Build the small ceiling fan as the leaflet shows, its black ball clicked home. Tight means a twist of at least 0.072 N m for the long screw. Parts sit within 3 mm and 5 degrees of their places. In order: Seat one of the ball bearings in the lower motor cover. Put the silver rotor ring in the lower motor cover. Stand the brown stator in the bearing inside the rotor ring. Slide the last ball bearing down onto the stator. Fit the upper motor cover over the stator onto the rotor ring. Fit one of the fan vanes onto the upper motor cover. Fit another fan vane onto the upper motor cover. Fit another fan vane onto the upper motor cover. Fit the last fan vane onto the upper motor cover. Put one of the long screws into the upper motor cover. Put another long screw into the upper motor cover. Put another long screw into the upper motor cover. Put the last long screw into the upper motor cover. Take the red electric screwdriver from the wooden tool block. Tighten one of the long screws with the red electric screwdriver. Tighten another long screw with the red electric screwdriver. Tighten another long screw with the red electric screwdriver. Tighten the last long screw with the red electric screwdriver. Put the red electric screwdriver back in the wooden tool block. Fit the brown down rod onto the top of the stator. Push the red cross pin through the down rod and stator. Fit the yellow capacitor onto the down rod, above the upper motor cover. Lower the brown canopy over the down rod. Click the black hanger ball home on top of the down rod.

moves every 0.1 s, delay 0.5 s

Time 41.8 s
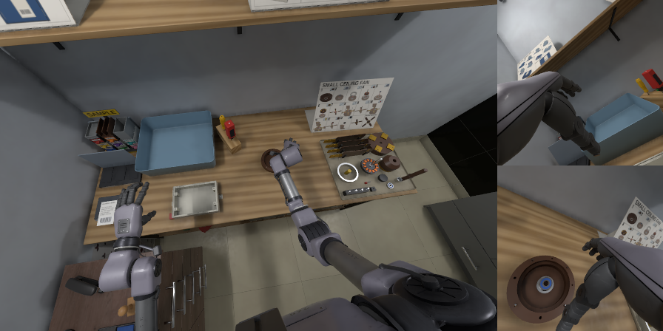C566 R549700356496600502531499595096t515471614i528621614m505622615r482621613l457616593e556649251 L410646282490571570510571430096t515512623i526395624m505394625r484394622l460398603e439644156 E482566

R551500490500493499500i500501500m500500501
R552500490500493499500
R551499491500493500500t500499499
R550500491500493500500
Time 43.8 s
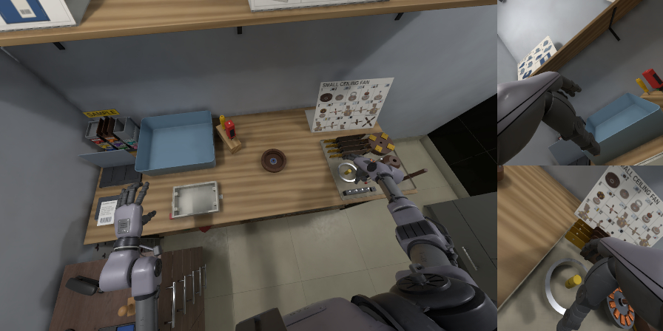C566 R640714339499600500485500599096t515474616i528620616m505621617r482620613l457615593e618626250 L410646282490571570510571430096t515512623i526395624m505394625r484394622l460398603e440645156 E482566

R499519501
R500517500
R500510500500500499500
hold
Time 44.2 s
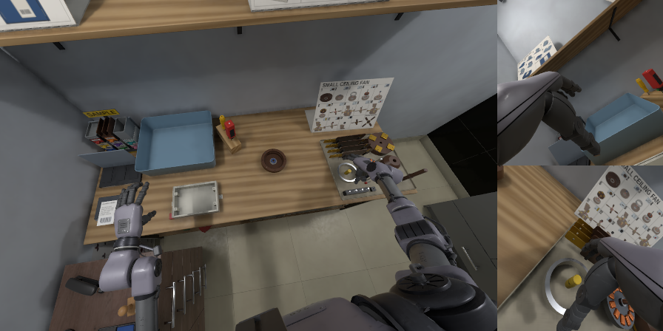C566 R640714339500600500485500599096t515474616i528620616m505621617r482620613l457615593e618626250 L410646282490571570510571430096t515512623i526395624m505394625r484394622l460398603e440645156 E482566

hold
R501500500
hold
hold
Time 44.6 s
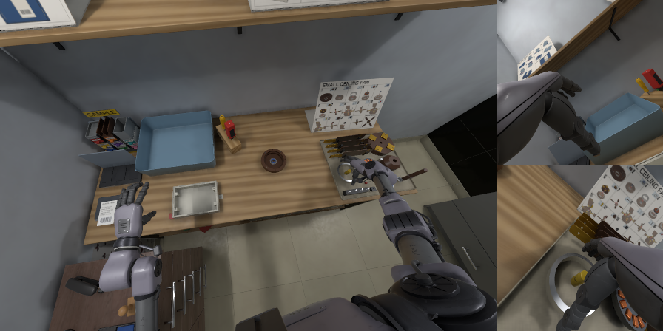C566 R640722339499600500485500599096t515474616i528620616m505621617r482620613l457615593e612628258 L410646282490571570510571430096t515512623i526395624m505394625r484394622l460398603e440645156 E482566

Rt500502501i500497502m500497502r500497502l500498502
Rt500505502i499494504m500494504r501495504l501496504
Rr501495504l501495504
Rt500504501i499494504m500494504r501494503l501495504
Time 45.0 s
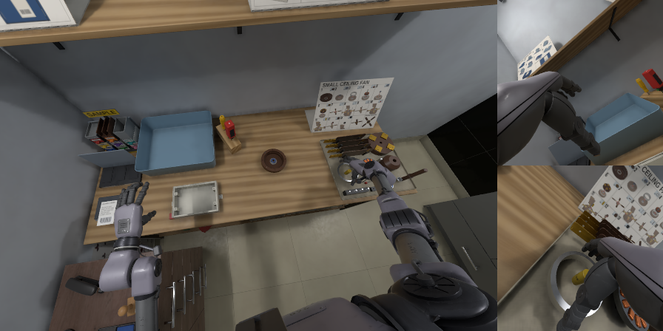C566 R640723339500600500485500599096t515474616i528620616m505621617r482620613l457615593e611628259 L410646282490571570510571430096t515512623i526395624m505394625r484394622l460398603e440645156 E482566

Rt500503501i499494503m500494503r501493504l501495503
Rt500503501i499494503m500494503l501495503
Rt500503502i500498502m500494503r500496503l501495503
Rt500499500i500499500m500499500r500495502l501496503
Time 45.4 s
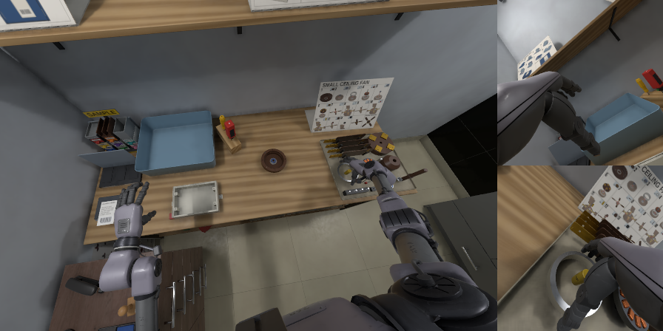C566 R640723339500600500485500599096t515477618i527616618m505617620r483617616l458612596e611628259 L410646282490571570510571430096t515512623i526395624m505394625r484394622l460398603e440645156 E482566

Rt500504501i500496501m500499500l501496503
Rt500510503i500493502m500498500
Rt500515504i500491503m500495501
hold
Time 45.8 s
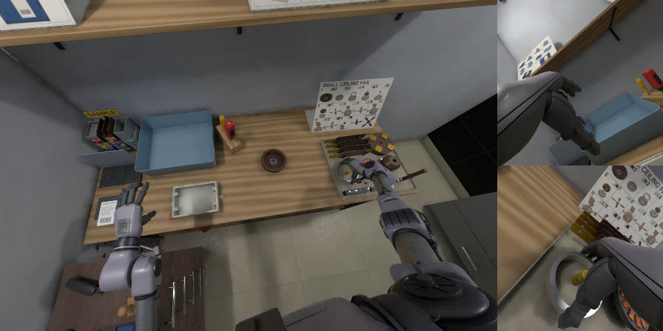C566 R640723339500600500485500599096t515480619i526611622m505611623r484610620l459606600e611628259 L410646282490571570510571430096t515512623i526395624m505394625r484394622l460398603e440645156 E482566

Rt499514503i499487504m500491502r500497501l500498501
hold
Rt499512502m500490502
R500498500
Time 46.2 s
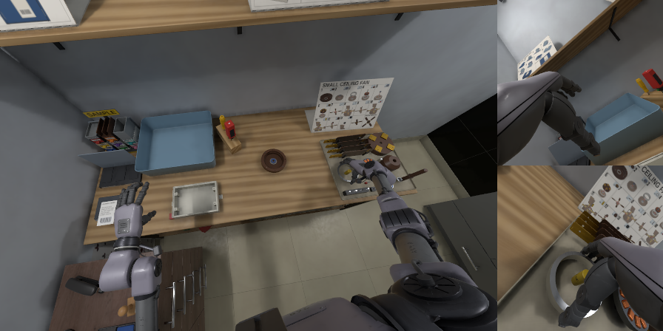C566 R641723339500600500485500599096t515482620i526610622m505611623r484606622l460601604e611628259 L410646282490571570510571430096t515512623i526395624m505394625r484394622l460398603e440645156 E482566

R500488500
R500474501
R500461502
R493459503
R473471506500502500500
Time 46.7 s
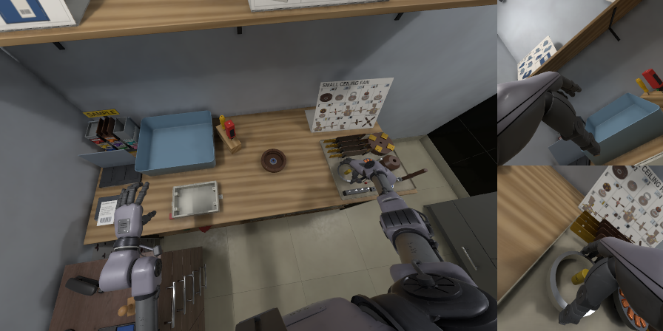C566 R641723339500600500485500599096t516484621i527611621m505611623r484606622l461600604e611628259 L410646282490571570510571430096t515512623i526395624m505394625r484394622l460398603e440645156 E482566

R454487508501504501500
R444495510502505501500t498511502i499486505
R445498510502505500500
R448498511501505500500
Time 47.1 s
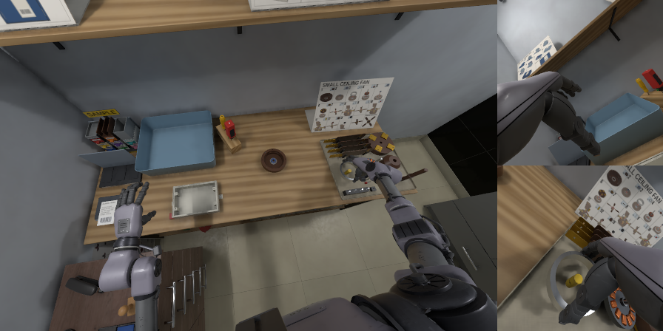C566 R641713339501600500485500599096t516485621i527611621m505611623r484606622l461599605e619626249 L410646282490571570510571430096t515512623i526395624m505394625r484394622l460398603e440644156 E482566

R447499511501505501500
R447499511501505500500
R448499510501505500500
R447499510502505500500
